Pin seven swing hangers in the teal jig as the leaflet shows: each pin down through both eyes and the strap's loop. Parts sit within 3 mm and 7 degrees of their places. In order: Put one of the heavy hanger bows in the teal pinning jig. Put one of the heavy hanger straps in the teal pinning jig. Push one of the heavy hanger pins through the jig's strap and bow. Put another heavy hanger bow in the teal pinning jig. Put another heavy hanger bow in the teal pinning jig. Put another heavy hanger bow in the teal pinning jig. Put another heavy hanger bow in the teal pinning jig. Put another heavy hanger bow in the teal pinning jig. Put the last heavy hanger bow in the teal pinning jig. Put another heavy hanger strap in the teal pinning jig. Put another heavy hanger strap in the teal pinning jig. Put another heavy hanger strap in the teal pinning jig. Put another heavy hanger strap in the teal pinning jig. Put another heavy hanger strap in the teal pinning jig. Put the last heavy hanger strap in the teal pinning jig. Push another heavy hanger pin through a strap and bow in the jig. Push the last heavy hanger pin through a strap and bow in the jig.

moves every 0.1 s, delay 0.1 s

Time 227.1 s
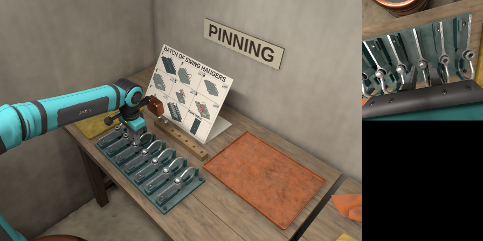C542 R454708451500600502430499572028

R527490533500475499500
R533495541500460499500
R537498547499450500500
R539499549499445500500
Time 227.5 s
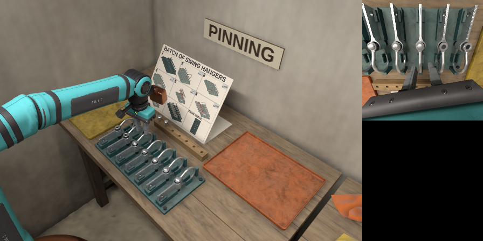C542 R463705462501600501412500548028

R540499550499443500500
R539500548500450500500
R537500546500463500500
R531504538500478500500
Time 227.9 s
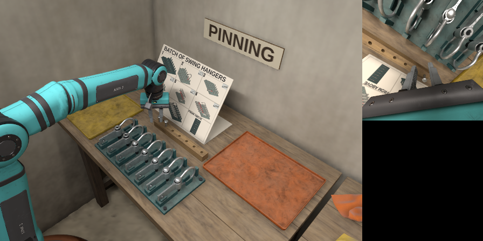C542 R476705478500600500400500491028

R523509527500489500500
R513513516
R506512507
R502508502
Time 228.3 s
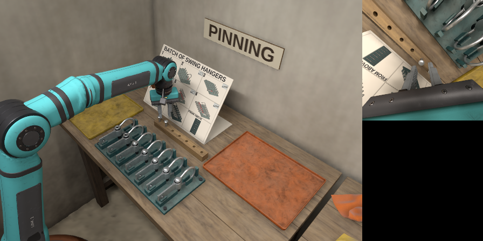C542 R483708487500600500403500477028

R501505499
hold
R500501499
hold
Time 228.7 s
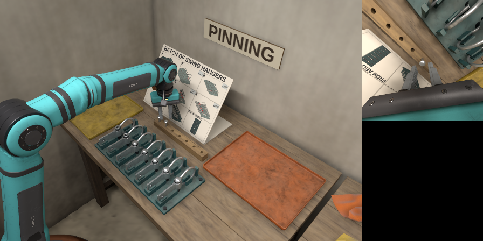C542 R483710488500600500403500477028

hold
hold
R500504497
R500510496
R500513496
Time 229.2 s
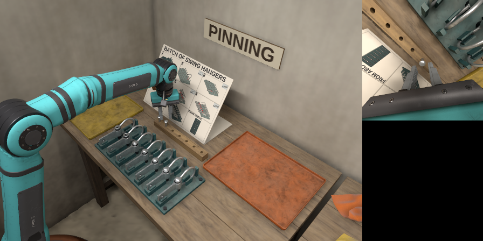C542 R483710488500600500403500477028

R500512497
R499508498
hold
hold
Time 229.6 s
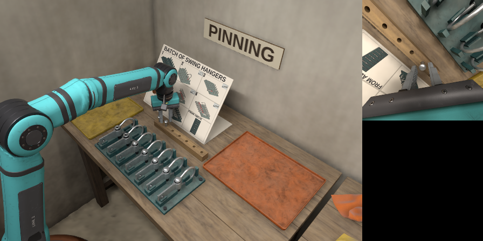C542 R483715487500600500403500477028

R500499499501500500472
hold
hold
hold
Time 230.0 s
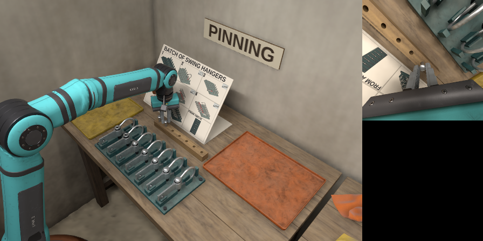C542 R483715487500600500403500477016

R500498499
R500493499
R500486499
R499478498
R499472498
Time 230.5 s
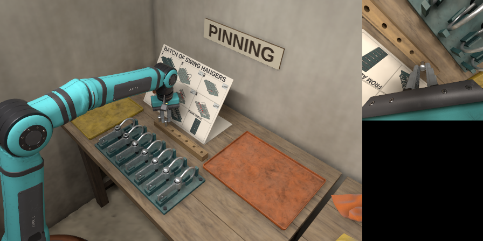C542 R483714487500600501403500477016

R498468497
R496467497
R493471495
R490479493
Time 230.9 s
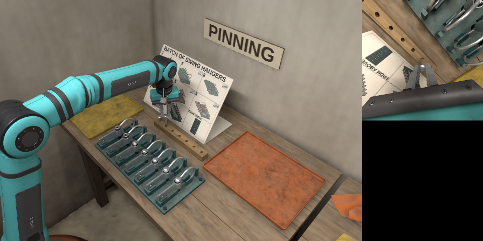C542 R483705487500600501403500477016

R492487494
R495493496
hold
hold
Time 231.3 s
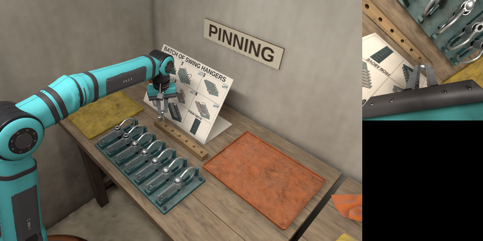C542 R480700485500600501403500477016

R497492497
R494486495
R482479488500501500500
R470477481500505500500
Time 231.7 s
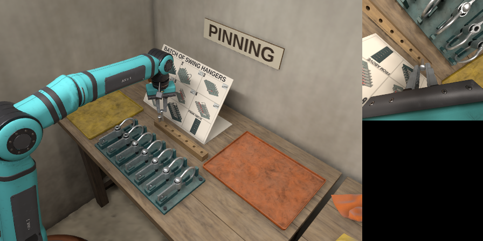C542 R479698484500600501403500477016

R462478476500518500500
R460482474500533500500
R460487474500546500500
R459491474499554500500
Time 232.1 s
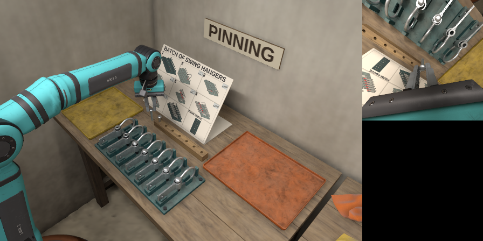C542 R468691477500600501400500499016

R459494474499557500500
R459496474500554500500
R458498473500543500500
R458501473500530500500
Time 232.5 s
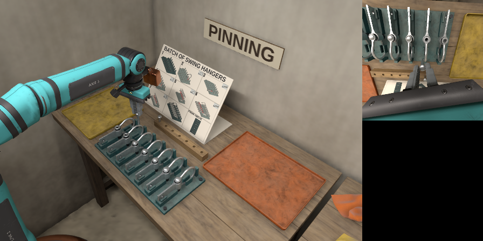C542 R455690469500600500418500557016

R465507477500517500500
R474513484
R486514490
R493512495
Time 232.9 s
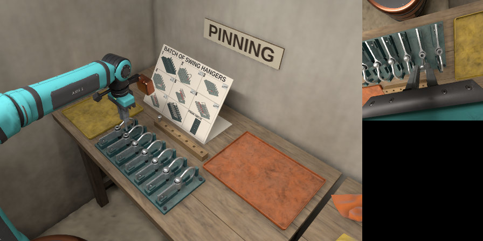C542 R444693462500600500431500572016

R497507497
R498504498
hold
R500500499
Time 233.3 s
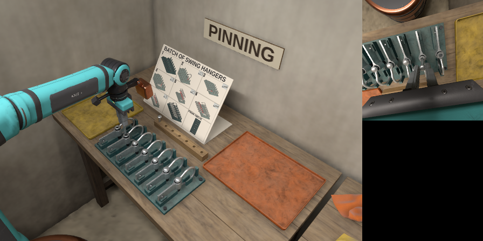C542 R443695462500600500431500572016

hold
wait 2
R500500499501500501500
R501502498503500501500
R501506498
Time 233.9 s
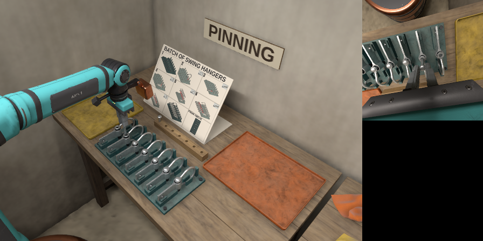C542 R443696462500600500431500572016

R500509498
R500514499
R499518499
R499521500
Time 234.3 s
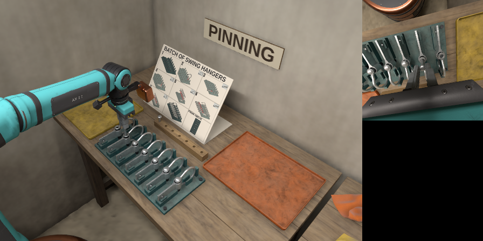C542 R443699461499600502431498572016

R499521499
R499519499
R500516499
R500513499
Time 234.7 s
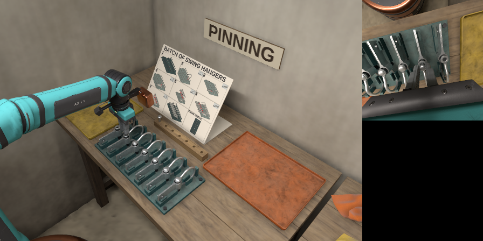C542 R443706462499600502431498572016

R500511499
R499507499
hold
hold
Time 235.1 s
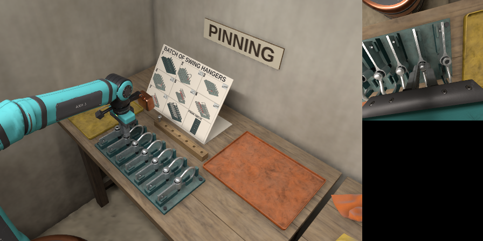C542 R443710462499600502431498572016

hold
R500499499500499500515
R500499499500499500512
hold
hold
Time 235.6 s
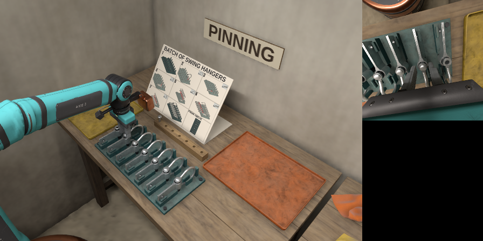C542 R443710462499600502430498572028

R500497499
R500492499
R501486501
R506483506500499500500
